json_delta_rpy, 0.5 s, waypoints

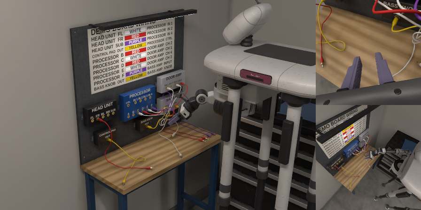R 632 -40 176, 56 44 -70, 61 -79 0, 26. Camera -781 1483 1117, 65 -66 -38, -71 -71 0

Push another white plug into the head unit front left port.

{"arm": {"position": {"x": -55.4, "y": 24.5, "z": -4.5}, "rotation": {"roll": -6.0, "pitch": 7.8, "yaw": 49.8}}}
